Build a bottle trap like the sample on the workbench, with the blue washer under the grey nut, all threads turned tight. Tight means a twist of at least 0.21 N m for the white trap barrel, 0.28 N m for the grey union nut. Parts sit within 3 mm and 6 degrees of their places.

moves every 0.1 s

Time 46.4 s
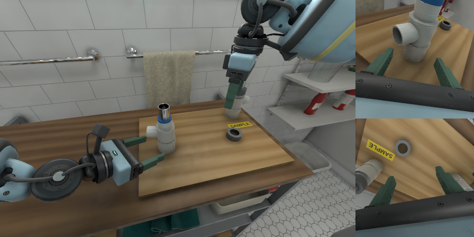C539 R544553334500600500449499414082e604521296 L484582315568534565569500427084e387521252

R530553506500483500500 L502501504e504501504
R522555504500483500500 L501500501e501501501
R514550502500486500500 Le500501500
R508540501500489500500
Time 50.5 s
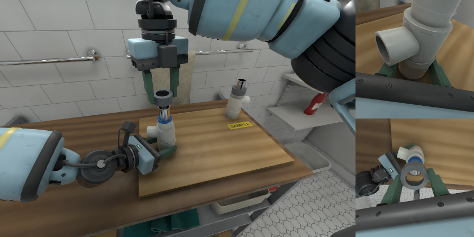C539 R493542323500600500586500551051e563511302 L495587324568535565569500428057e398525263

R500509500500495500500
R500504500500497500500
hold
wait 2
R501501500
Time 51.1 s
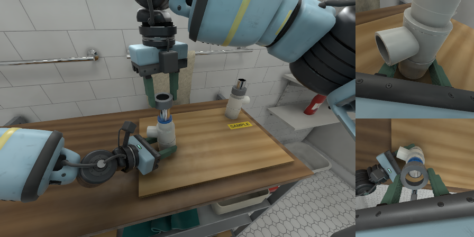C539 R493545323500600500583500556051e563512302 L495587324568534565569500428057e398525263

R501502500
R501504501
R501505501
R501506500499500500500
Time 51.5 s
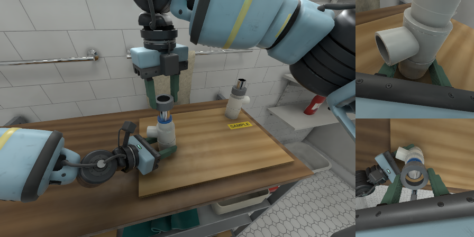C539 R493546323500600500583500555051e564513303 L495587324568534565569500428057e398525263

R500506500
R500506500
R500505500
R500505500
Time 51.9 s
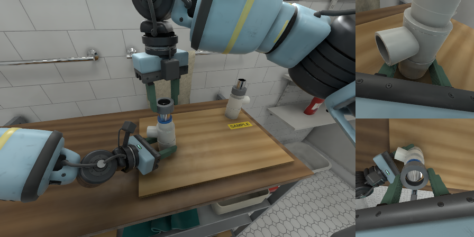C539 R493549323500600500583500555051e565515303 L495587324568534565569500428057e398525263

R500506500500499500500
R500506500500494500500
R500505500500488500500
R500504500500484500500
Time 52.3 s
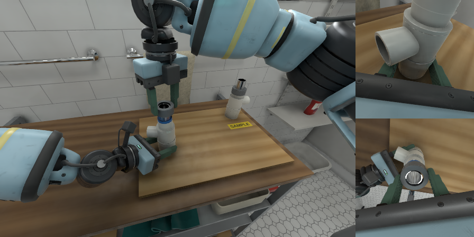C539 R493551323500600500578500563051e565516304 L495587324568534565569500428057e398525263

R500504500500481500500
R500504500500481500500
R500504500500483500500
R500505500501487500500
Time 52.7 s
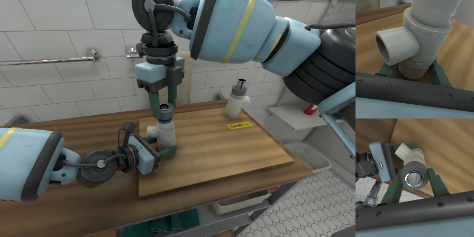C539 R493553323500600499558500581051e565519305 L495587324568534565569500428057e398525263

R500505500501493500500
R500505500500497500500
R500506500
R500506500
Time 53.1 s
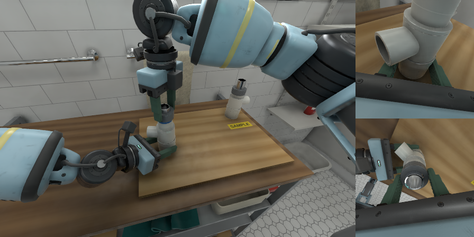C539 R493555323500600500552500585051e565520305 L495587324568534565569500428057e398525263

R500505500
R500505500
R500506500
R500505500
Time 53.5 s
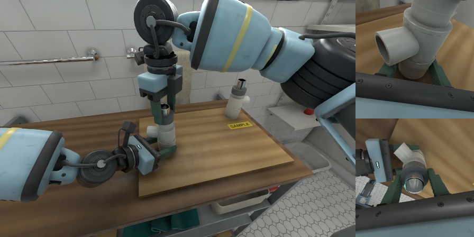C539 R493558323500600500552500585051e566521306 L495587324568534565569500428057e398525263

R500503500
R500500500
hold
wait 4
R500501500499524501500
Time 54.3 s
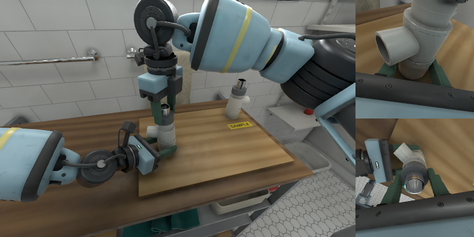C539 R493558323500600500556500583051e566521306 L495587324568534565569500428057e398525263

R500502500499548500500
R500502500499557500500
R500502500499558500500e502491497
R500502500499559500500
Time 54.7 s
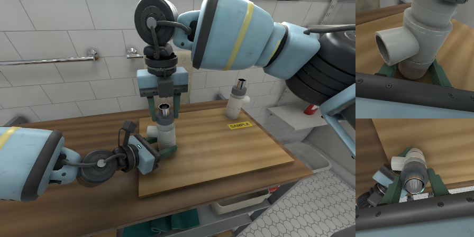C539 R493558323500600500599500514051e566519305 L495587324568535565569501428057e398525263

R500502500499559500500
R500502500499559500500
R501502500499559500500e502489496
R501502500499558500500
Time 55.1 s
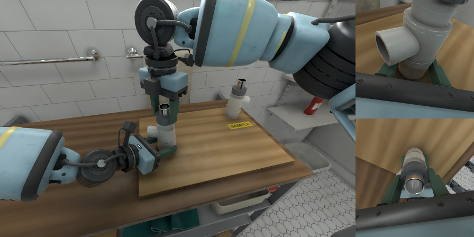C539 R493558323499600500574501432051e567515304 L495587324568535565569501427057e398525263

R501502500499558499500
R501502500499558499500
R501502500498559499500e500489495
R501502500498559500500
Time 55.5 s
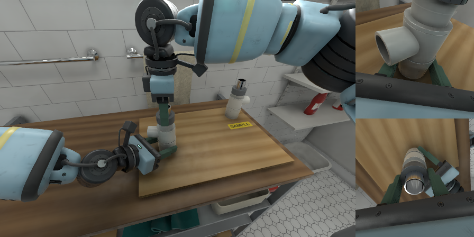C539 R493558323499600500495500400051e567511302 L495587324568535565569501427057e398525263

R501502500498558500500
R501502499498558499500
R501502499498558499500e498487493
R501502499498558500500
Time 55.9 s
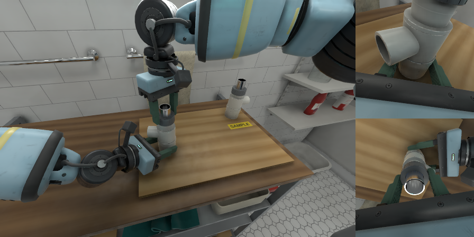C539 R493558323499600501421499439051e567506299 L495587324568535565569501427057e398525263

R501502499499558500500
R500502499499558500500e496486492
R500502499498558500500
R500502499498558500500
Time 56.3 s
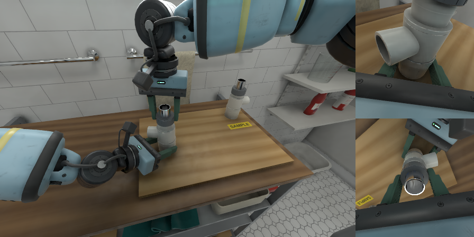C539 R493559323499600500402499521051e565500296 L495587324568534565569501427057e398525263

R500502499499558500500
R500502499499559500500e493485488
R500502500499559500500
R500502500499558500500
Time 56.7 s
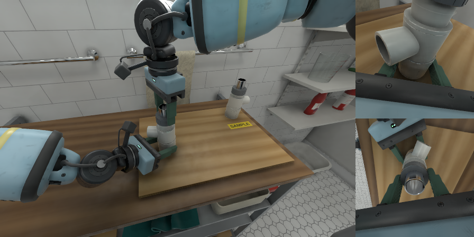C539 R493558323499600500453500588051e563494291 L495587324568534565569500427057e398525263

R500502500500554500500
R500501500500534499500
R500501500500512499500
R500501500500502500500
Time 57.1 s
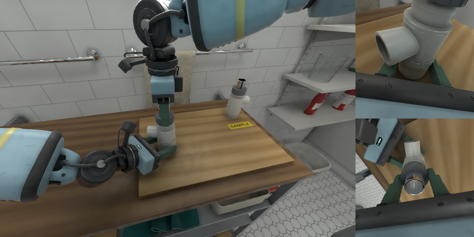C539 R493558323500600500493500600051e560490288 L495587324568534565569500427057e398525263

hold
R500501500500500500510
hold
hold
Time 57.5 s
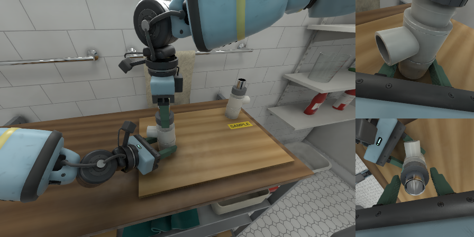C539 R493559323500600500493500600061e561490288 L495587324568534565569500428057e398525263

hold
R500500500500496500500e503505506
R500500499500476500500e512523520
R500500499500454500500e518542532
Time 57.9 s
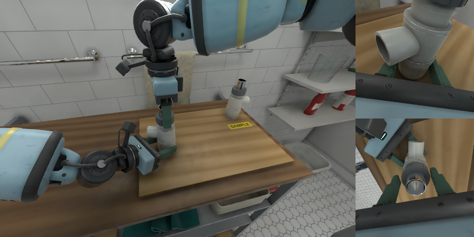C539 R493559323500600500469500595061e563495292 L495587324568534565569500428057e398525263

R500500501500445500500e514545530
R500499502501444500500
R500500500501443500500
R500500499500442501500
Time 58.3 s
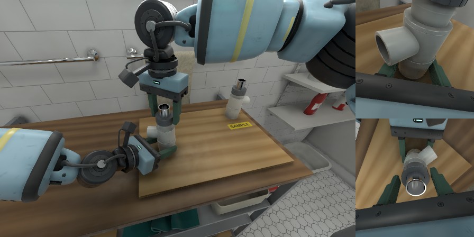C539 R493559323499600500408499539061e567509301 L495587324568534565569500428057e398525263

R500501500500442500500
R500501500501443500500
R499500499501443501500
R500500499500443501500e500507503
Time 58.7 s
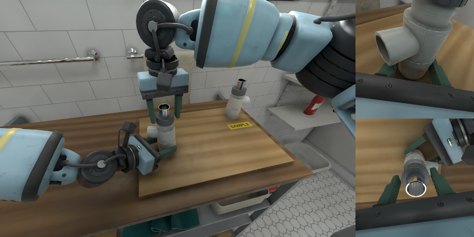C539 R493559323499600500410499456061e567514303 L495587324568534565569500428057e398525263

R500500500500445500500e499503501
R499500500501447500500
R499500500501446500500
R500500500501444500500e500506502
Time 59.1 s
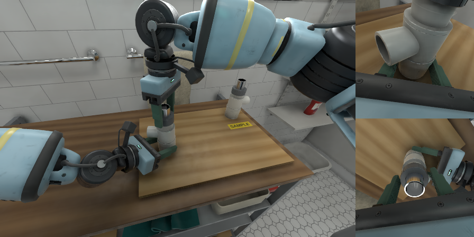C539 R493559323499600500471500404061e567517304 L495587324568534565569500428057e398525263

R500500500500443501500
R500500500500442501500
R500501500501443500500
R500500500501443500500
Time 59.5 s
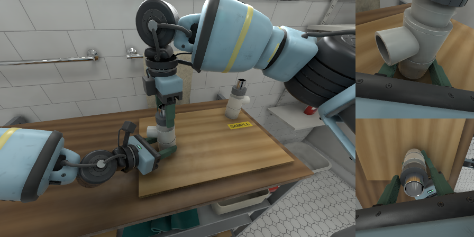C539 R493559323499600500553500415061e566520305 L495587324568534565569500428057e398525263

R500500499500443500500
R501500500500442500500e500504501
R500500500501442501500
R500500500501443501500
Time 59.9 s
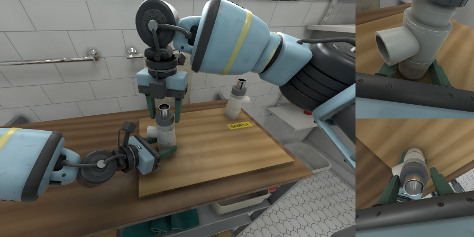C539 R493559323499600499597500475061e566523306 L495587324568534565569500428057e398525263

R500501500501443500500
R500500500501443500500
R500500500500442500500
R500500500500444500460
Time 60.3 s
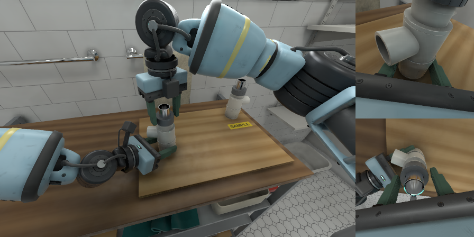C539 R493559323500600499576500565060e565527307 L495587324568534565569500428057e398525263

R500500500501462500460
R500500500501485500460
R500500500500497500490
R500500500500501500490e501496499
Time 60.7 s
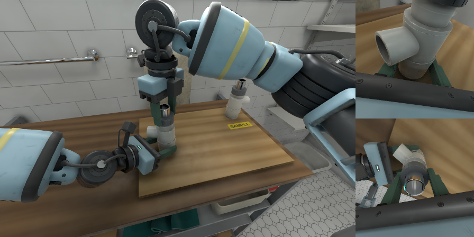C539 R493559323500600500558500581051e565528307 L495587324568534565569500428057e398525263

R500500500500520500490e504488497
R500500500500544500500
R500500500499557500500
R500500500499559499500
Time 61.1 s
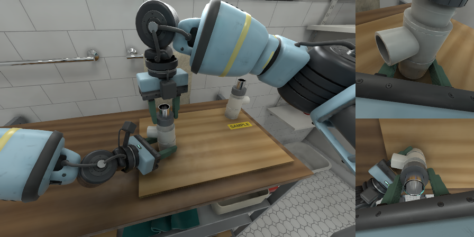C539 R493559323499600500595501530051e566524307 L495587324568535565569500428057e398525263

R500500500499560499500e502491497
R501500500499560499500
R501500500499560499500
R501500500499560499500
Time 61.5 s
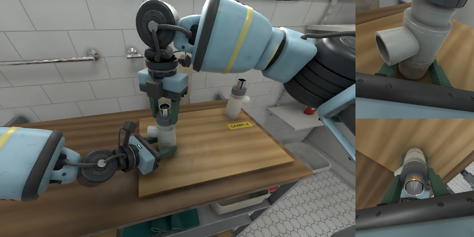C539 R493559323499600500583501444051e567521306 L495587324568535565569500427057e398525263

R501500500499560499500
R501500500499560499500e501489496
R501500500498560499500
R501500499498560499500
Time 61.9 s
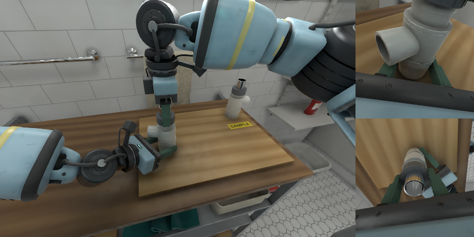C539 R493559323499600500519501402051e567517304 L495587324568535565569501427057e398524263

R501500499498560499500
R501500499498559499500e500488495
R501500499498559500500
R500500499498560500500
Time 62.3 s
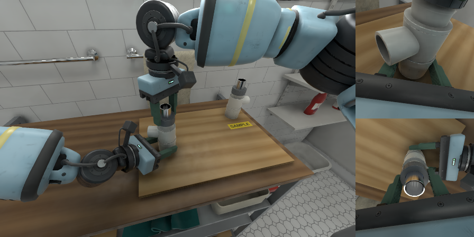C539 R493559323499600501428500431051e567512302 L495587324568535565569501427057e398524263

R500500499498560500500
R500500498498560500500e499487494
R499500498499559500500
R499500499499559500500
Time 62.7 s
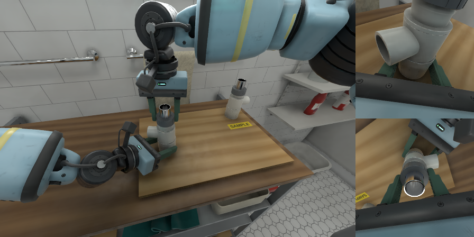C539 R493559323500600501401500513051e567507300 L495587324568534565569501427057e398525263

R499500499499560501500
R500500499499560501500e498486492
R500500499499559501500
R499500500499560500500
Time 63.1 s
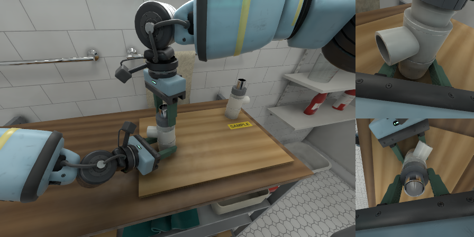C539 R493559323500600500448500585051e566502297 L495587324568534565569501427057e398525263

R499500500500560500500
R500500500500558500500
R500500500500540500500e496488491
hold
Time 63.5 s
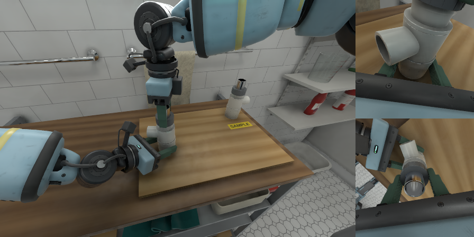C539 R493559323500600500514500599051e563497293 L495587324568534565569501428057e398525263

R500499500500503500500
hold
R500499500501500500510
hold
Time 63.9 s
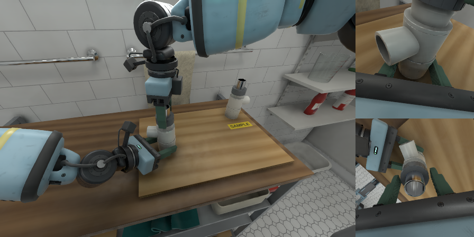C539 R493559323500600500515500599060e563496293 L495587324568534565569500428057e398525263

R500500500500498500500
R500501500500480500500
R500501500500457500500e508519513
R500500500500444500500e510529519
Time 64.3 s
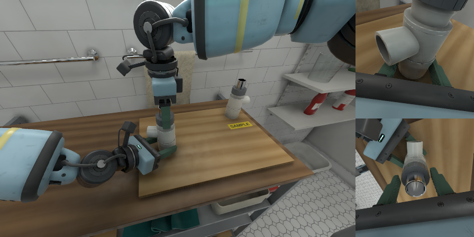C539 R493559323500600500473500596061e565499295 L495587324568534565569500428057e398525263

R500500501500441501500
R500500500501440501500
R500500499501440500500
R500500500501440500500
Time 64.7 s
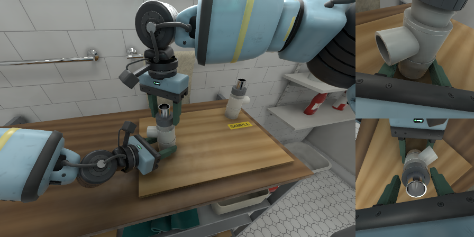C539 R493559323499600500408499539061e567508301 L495587324568534565569500428057e398525263

R500501500500441500500
R500501500501441500500
R500500500501440501500
R500500500500443500500e501506502
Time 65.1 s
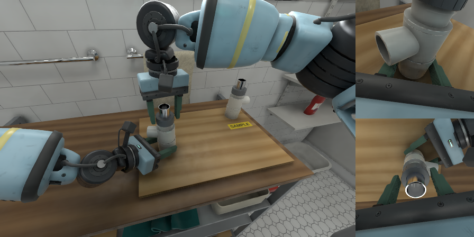C539 R493559323499600500412499453061e568514303 L495587324568534565569500428057e398525263

R500500500500446500500
R499500499501446500500
R500500500501443501500e501508503
R500500500501441501500
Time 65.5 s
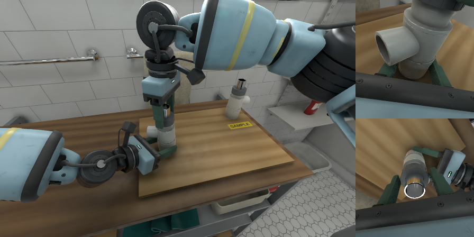C539 R493559323499600500475499403061e567517304 L495587324568534565569500428057e398525263

R500500500500441500500
R500501500500440500500
R499500500501440500500e499507502
R500500500501440500500
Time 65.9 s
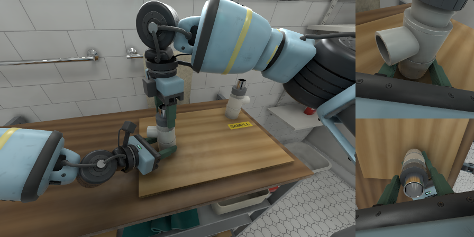C539 R493559323499600499551500414061e567521306 L495587324568534565569500428057e398525263

R500500499501440500500
R500500500500441501500
R500500500500441501500e500504501
R500500500501440500500
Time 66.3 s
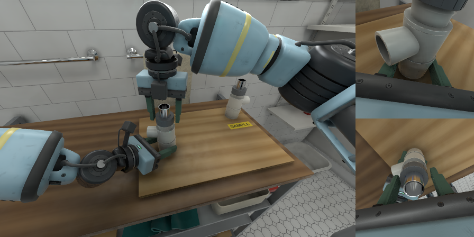C539 R493559323499600499600501496061e566524306 L495587324568534565569500428057e398525263

R500500500501440500500
R500500500500440500500
R500500500501441500500
R500500500501454500460
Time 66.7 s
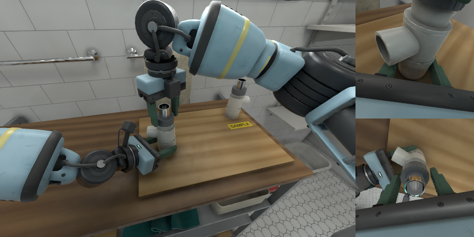C539 R493559323500600500567500574060e565527307 L495587324568534565569500428057e398525263

R500501500500477500460
R500500500500494500460
R500500500500500500490
R500500500500514500490e502491498
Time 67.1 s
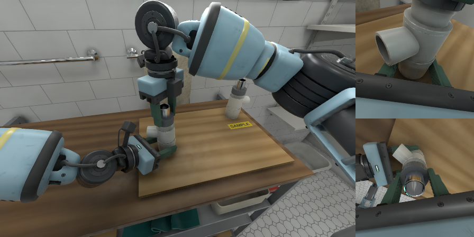C539 R493559323500600500560500580051e565527307 L495587324568534565569500428057e398525263

R500500500499537500490
R500500500499553500500
R500500500499559500500e502492498
R500500500499560500500
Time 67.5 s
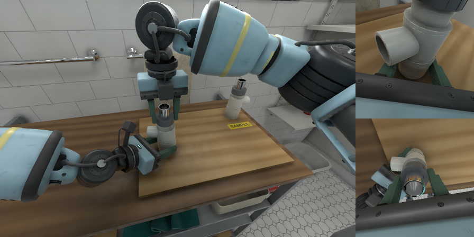C539 R493560323500600500599500515051e566524307 L495587324568535565569500428057e398525263

R501500500499560499500
R501500500499559499500
R501500500499559499500e502491497
R501500500499560499500
